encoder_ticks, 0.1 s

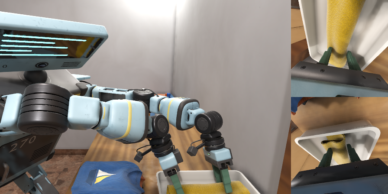R joints 139 -10 -122 63 -83 58 45, 639 85 44, 41 2 -91, -44 88 -18, 47. L joints 123 14 -93 40 94 -65 -126, 770 162 42, 33 -18 -93, -43 84 -32, 47. Torso joints 304. Base. Camera 761 -451 455, -40 89 -22, 91 41 2
3634,1929,665,2760,1102,2711,2565,47,3443,2210,987,2498,3114,1312,618,47,304,0,0,2048

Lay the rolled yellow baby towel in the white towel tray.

3640,1935,674,2762,1109,2717,2558,51,3450,2210,990,2500,3113,1304,619,51,304,0,0,2048
